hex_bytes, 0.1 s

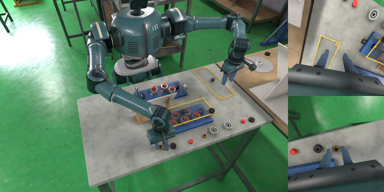R 49 769 430, 1 100 -1, -94 1 -33, 32. L 413 665 738, 1 100 1, -86 1 -51, 45. Base. Camera 1656, -2 72 69, 100 3 0

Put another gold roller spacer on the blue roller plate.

7FD80281D800800800E72800800800800800800982800800800
